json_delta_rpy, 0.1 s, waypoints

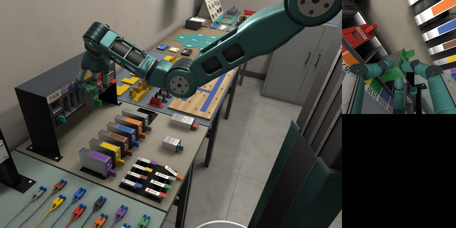R 602 -260 207, 21 -9 -97, -8 99 -10, 21, tips 0 -21 152, 12 7 150, -19 11 152. Base. Camera 395 551 684, -8 -81 -58, -100 4 7

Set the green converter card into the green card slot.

{"arm": {"position": {"x": 0.7, "y": -0.4, "z": -0.2}, "rotation": {"roll": 0.0, "pitch": -0.1, "yaw": 0.0}, "grip": 0.18, "thumb": {"thumb_x": 0.0, "thumb_y": -2.7, "thumb_z": -0.7}, "index": {"index_x": 2.3, "index_y": 1.5, "index_z": -0.8}, "middle": {"middle_x": -2.2, "middle_y": 1.2, "middle_z": -0.7}}, "base": {"forward": 0.6, "left": 0.0, "turn_left": 0.0}}
